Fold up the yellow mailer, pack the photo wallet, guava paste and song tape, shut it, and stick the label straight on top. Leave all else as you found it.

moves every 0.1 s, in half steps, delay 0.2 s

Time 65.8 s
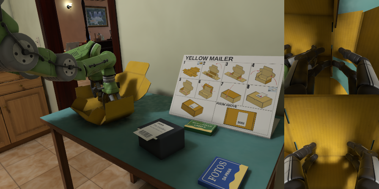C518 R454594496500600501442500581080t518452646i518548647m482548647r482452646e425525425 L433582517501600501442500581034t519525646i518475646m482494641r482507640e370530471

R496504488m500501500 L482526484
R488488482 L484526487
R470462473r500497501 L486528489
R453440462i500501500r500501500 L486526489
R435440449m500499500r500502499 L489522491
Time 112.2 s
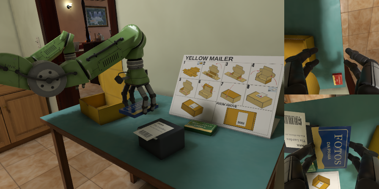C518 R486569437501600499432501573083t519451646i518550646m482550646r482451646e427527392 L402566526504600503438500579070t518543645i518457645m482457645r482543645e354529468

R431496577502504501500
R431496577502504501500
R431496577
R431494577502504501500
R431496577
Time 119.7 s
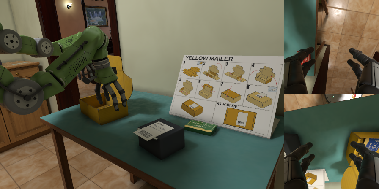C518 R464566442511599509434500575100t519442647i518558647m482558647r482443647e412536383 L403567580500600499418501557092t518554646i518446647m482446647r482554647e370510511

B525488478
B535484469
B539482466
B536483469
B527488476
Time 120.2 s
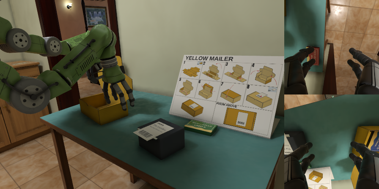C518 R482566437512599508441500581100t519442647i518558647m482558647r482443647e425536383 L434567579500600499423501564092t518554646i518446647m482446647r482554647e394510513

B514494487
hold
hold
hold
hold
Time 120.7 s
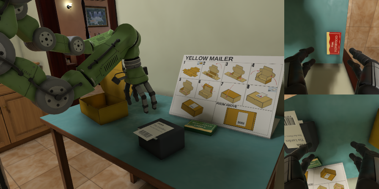C518 R492566433512599508445500583100t519442647i518558647m482558647r482443647e431536381 L450567578500600500426500567092t518554646i518446647m482446647r482554647e406510513

hold
hold
hold
hold
hold
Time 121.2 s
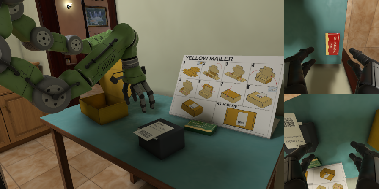C518 R492567434511599507445500583100t519442647i518558647m482558647r482443647e432536382 L450568578500600499426500567092t518554646i518446647m482446647r482554647e407510514

L497508498
L501526498
L501546498
L499562497
L498568499
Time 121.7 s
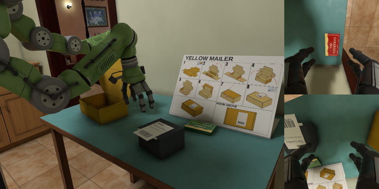C518 R492566434512599508445500583100t519442647i518558647m482558647r482443647e432536382 L449573578500600499426501567092t518554646i518446647m482446647r482554647e407511514

L496568500503498499500
L497560498
L498550496
L499536497
L499526497
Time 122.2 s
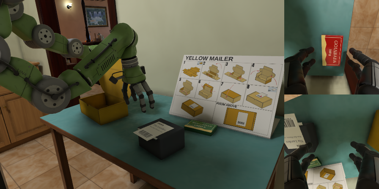C518 R491566434512599508445500583100t519442647i518558647m482558647r482443647e432536382 L449591578500600499425500567092t518554646i518446647m482446647r482554647e407514515

L499512497
hold
hold
hold
L499498497t500494500i500505500m500505500r500495500
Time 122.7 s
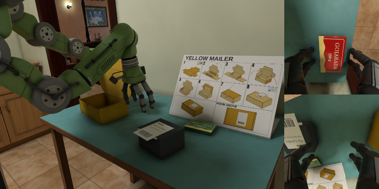C518 R492566434512599508445500583100t519442647i518558647m482558647r482443647e432536382 L449594579500600500425500567092t518554646i518446647m482446647r482554647e408513515

hold
Li500505500m500505500r500495500
Li500505500m500505500r500495500
Li500505500m500505500r500495500
Lt500499500i500505500m500505500r500495500
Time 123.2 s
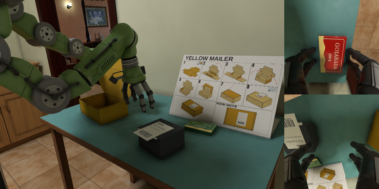C518 R492566434512599508445500583100t519442647i518558647m482558647r482443647e432536382 L449595579500600500425500567080t518548646i518452647m482452647r482548647e408513515

Lt500497500i500505500m500505500r500495500
Lt500497500i500505500m500505500r500495500
Lt500497500i500505500m500505500r500495500
Lt500496500i500505500m500505500r500495500
Lt500495500i500505500m500505500r500495500
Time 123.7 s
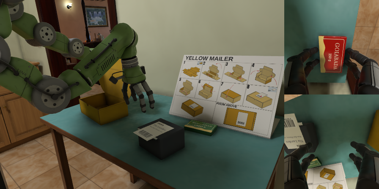C518 R491566434512599508445500583100t519442647i518558647m482558647r482443647e432536382 L449595579500600500425500567071t518545646i518459647m482459647r482541647e408513515

Lt500495500i500505500m500505500r500501500
Lt500495500i500499500m500499500r500501500
Lt500494500i500509499m500509499r500490499
Lt500479496i500530492m500530492r500468492
Lt500467490i500548481m500548481r500453482
L499488497t500463486i500552476m500552476r500448477
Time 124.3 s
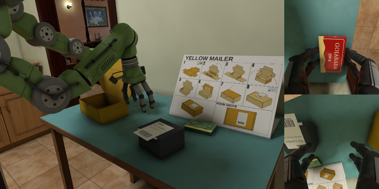C518 R491566434512599508445500583100t519442647i518558647m482558647r482443647e432536382 L449595579500600500425500567059t518538646i518463646m482463646r482538646e408513515

L498472499t500463487m500551477r500449478
L498444499
L498416496
L498398496
L499392494
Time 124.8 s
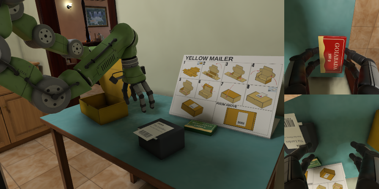C518 R492566434512599507445500583100t519442647i518558647m482558647r482443647e432536382 L449584579500600500425500567058t518537646i518464646m482463646r482537646e406514514

L499406497
L499434497
L499460497
L499482497
hold
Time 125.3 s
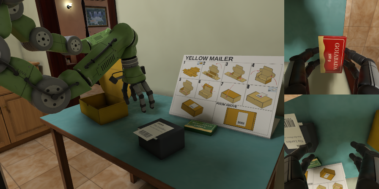C518 R492566434512599508445500583100t519442647i518558647m482558647r482443647e432536382 L449563579500600500425500567058t518537646i518464646m482463646r482537646e406510514

hold
B500500501
B495501511
B486503528
B478505544
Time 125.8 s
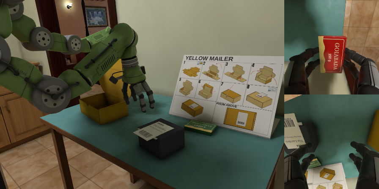C518 R490567436511599508443500582100t519442647i518558647m482558647r482443647e431536382 L444564580500600500424500565058t518537646i518464646m482463646r482537646e405509514

B474506553
B474505553
B478504545
B486503529
hold
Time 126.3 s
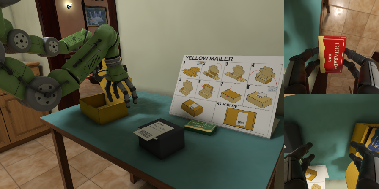C518 R469566449511599510429501571100t519442647i518558647m482558647r482443647e423536386 L398563583501600500413501550058t518537646i518464646m482463646r482537646e373509511

hold
hold
hold
hold
hold
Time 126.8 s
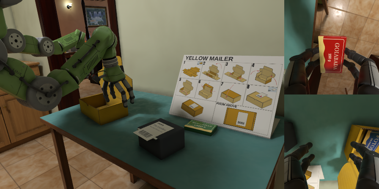C518 R471567450510599510429500570100t519442647i518558647m482558647r482443647e422536387 L399564583500600500413500550058t518537646i518464646m482463646r482537646e370509511

hold
hold
hold
L506498480500502500500
L508498458
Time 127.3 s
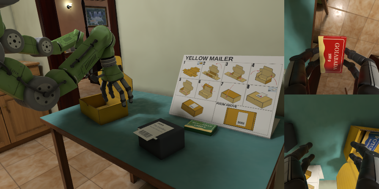C518 R470567450510599510429500570100t519442647i518558647m482558647r482443647e422536387 L398563583500600500413500550058t518537646i518464646m482463646r482537646e370509511

L515500429500506500500
L523500405500508500500
L528502394500508500500
L530504391499510502500
L530504391499510502500
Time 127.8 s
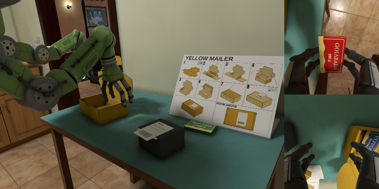C518 R470566450510599510429500570100t519442647i518558647m482558647r482443647e422536387 L403564564501600501416500554058t518537646i518464646m482463646r482537646e369520496

L530504391497510501500
L527504391497510501500
Re502502501 L530504391497510501500e489506433
L535504391497510501500
L541504396497510501500
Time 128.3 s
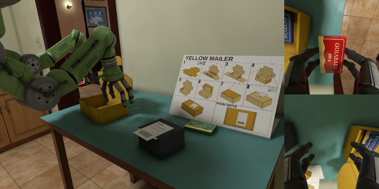C518 R470566450510599510429500570100t519442647i518558647m482558647r482443647e422536387 L411565535500600501421500562058t518537646i518464646m482463646r482537646e366526475

L550508401497512501500
L561508406497514501500
L568508413497514501500
L575506417498516499500
L577506421498516499500
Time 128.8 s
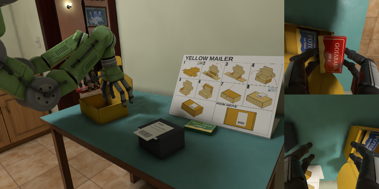C518 R470566450510599510429500570100t519442647i518558647m482558647r482443647e422536387 L427568506500600500430499572058t518537646i518464646m482463646r482537646e367529464

L573506428500514500500
L556504446500512500500
L536502463498508499500
L517500480
hold
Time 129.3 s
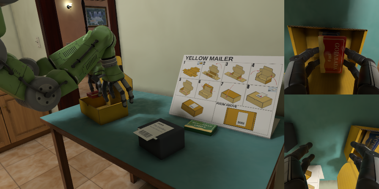C518 R470566450510599510429500570100t519442647i518558647m482558647r482443647e422536387 L443569492499600500438499579058t518537646i518464646m482463646r482537646e376529461

L498496499
hold
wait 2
L497498501
hold
L497498501
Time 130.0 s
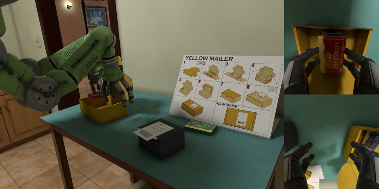C518 R470566450510599510429500570100t519442647i518558647m482558647r482443647e422536387 L443569492499600500438500579058t518537646i518464646m482463646r482537646e376529461

hold
hold
L502512501
L503528502
L502548501
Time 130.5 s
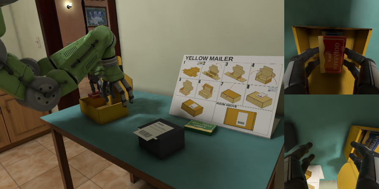C518 R470566450510599510429500570100t519442647i518558647m482558647r482443647e422536387 L443570492499600500438500578058t518537646i518464646m482463646r482537646e376530461

L500562500
L498566499
L498558499
L497542498
L497526498
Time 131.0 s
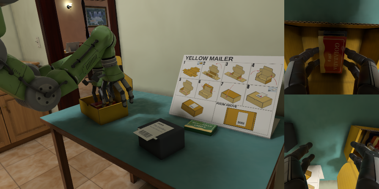C518 R470566450510599510429500570100t519442647i518558647m482558647r482443647e422536387 L443586492499600500438500579058t518537646i518464646m482463646r482537646e375537461

L498512499
hold
L498498499501500498500
hold
hold
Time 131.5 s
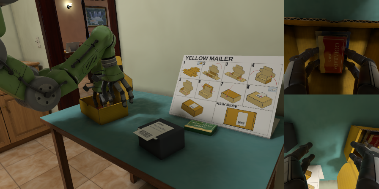C518 R470566450510599510429500570100t519442647i518558647m482558647r482443647e422536387 L443590492500600500438500579058t518537646i518464646m482463646r482537646e374538460

R515500495500508500500t500503500i500497500m500497500r500503500 Lt500472492i500541486m500541486r500460487
R534502491499520502500t500505500i500495500m500495500r500505500 L500496500t500490499i500515498m500515498r500485498
R564504486500534504500i500495500m500495500r500505500 L500484500t500501500i500500501m500500501r500500501
R588506481500546504500t500503500i500495500m500495500r500504500 L498468499t500501500i500499500m500499500r500501500
R600506479500552504500r500503500 L497444501t500501500i500499500m500499500r500501500
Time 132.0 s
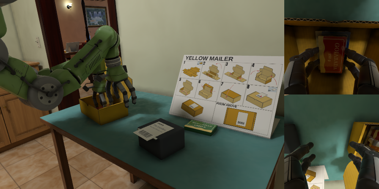C518 R478567448509599508440499580091t519447647i518554647m482554647r482447647e426536390 L443589492500600500438500579061t518539646i518462647m482462647r482539647e374538460

R603506476500554504500t500502500 L493424503t500501499i500499499m500499499r500501499
R603506476500556504500i500494500m500494500r500506500 L476424518t500505500i500495500m500495500r500505500
R603506476501556503500t500511500i500481499m500481499r500519499 L457440534500500500500t500507500i500492500m500492500r500507500
R604506479501554503500t500502500i500497500m500497500r500503500 L437464550
R604506479500554504500t500498500i500507500m500507500r500493500 L426482559503500499500
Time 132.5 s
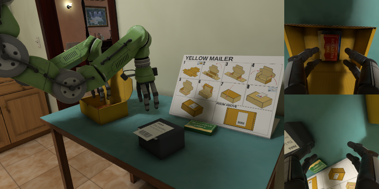C518 R506570442506600504486497599076t519452647i518544646m482544646r482456646e443534398 L439572496501600501438500579072t518544646i518457647m482456647r482544647e373532462

R604506479500554504500 L424490563
R605506477499556502500i500506500m500506500r500494500 L423492564
R603506476499556502500 L422492562501500498500
R602508478501554503500 L422492562
R588524481502546501500 L423492560503500499500
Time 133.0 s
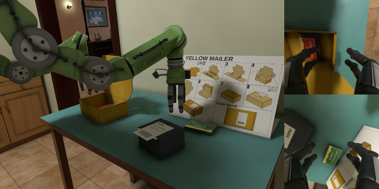C518 R535572436501600500537500593084t519450647i518550647m482550647r482450647e466525403 L419568513503600502438501579078t518547646i518453647m482453647r482546646e363532463

R570542483502538501500 L431492555
R539546492501522498500 L447494542
R513538499 L464496527502500501500
R497524501 L481498511
hold
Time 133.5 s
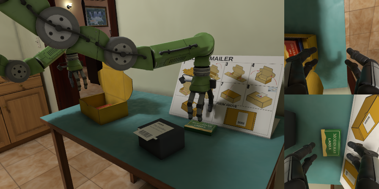C518 R551582433499600500561501579084t519450647i518550647m482550647r482450647e480515404 L404567526504600503438501579078t518547646i518453647m482453647r482547646e359530465

R497498501501500498500
R497498501
R497500501
R498510499
R498522496
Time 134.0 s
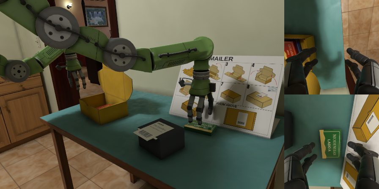C518 R551583433500600500561500579084t519450647i518550647m482550647r482450647e479515404 L404567526504600503438500579078t518547646i518453647m482453647r482547646e358530466

R498534496
R497542498
R498538499
R498526499
R498510499
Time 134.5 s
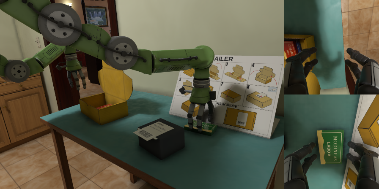C518 R551594432499600500561500579084t519450647i518550647m482550647r482450647e481513404 L404567526504600503438500579078t518547646i518453647m482453647r482547646e358530465

hold
Rm500503500
hold
Rt500505500i500497500m500498500r500503500
Rt500506500i500495500m500495500r500505500
Rt500504500i500495500
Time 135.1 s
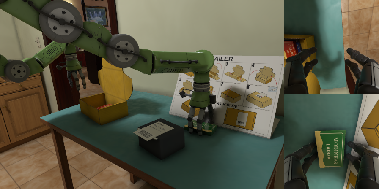C518 R551594432500600500561500579080t519453647i518549647m482548647r482450647e481513404 L404567526504600503438500579078t518547646i518453647m482453647r482547646e359530466

Rt500502500i500495500m500495500r500505500
Ri500495500m500495500r500505500
Ri500495500m500495500r500505500
Rt500503500i500495500m500495500r500505500
Rt500505500i500495500m500495500r500505500
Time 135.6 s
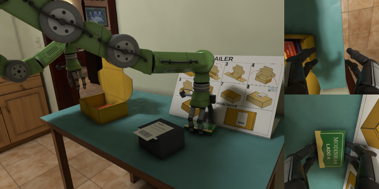C518 R551594432500600500561500579071t519456647i518543647m482542646r482456646e481513404 L404567526504600503438500579078t518547646i518453647m482453647r482547646e358530466

Rt500505500i500495500m500499500r500501500
Rt500506499i500490499m500490499r500510499
Rt500521496i500469493m500469493r500531493
Rt500534490i500451482m500451482r500549483
Rt500538488i500447478m500447478r500553479
R497484498
R497464498t500536489r500551480
R496434500
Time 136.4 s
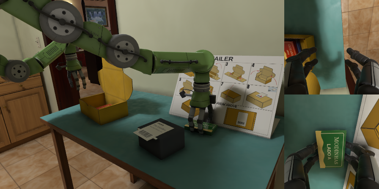C518 R551593432500600500561500579063t519460646i518539646m482539646r482460646e481514404 L404567526504600503438500579078t518547646i518453647m482453647r482547646e358530466

R493412500
R479402503500496500500
R458410506499490502500
R429440511499484502500
R406470516499480502500
